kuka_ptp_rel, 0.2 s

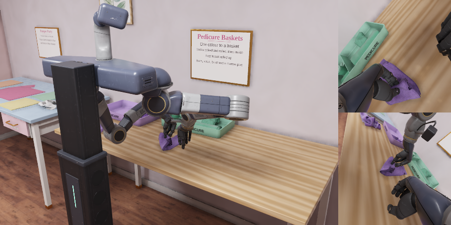R joints 49 81 -116 111 51 -36 34, 422 -83 87, 0 0 -100, 68 73 0, 28, tips 15 25 125, 21 68 125, 4 69 125, -13 69 121, -28 71 109. L joints -12 30 -1 83 5 -94 -4, 507 82 64, -30 6 -95, -89 33 31, 3, tips 14 -37 125, 21 -55 126, 5 -55 125, -13 -47 121, -27 -50 109. Torso joints 609. Base. Camera -741 -921 751, 74 59 -32, 61 -79 -2

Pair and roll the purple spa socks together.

R: GRIP(28.8)
L: PTP_REL {A1 -0.45, A2 2.11, A3 0.15, A4 -3.18, A5 -1.13, A6 -0.86, A7 2.63}
L: GRIP(0.0)
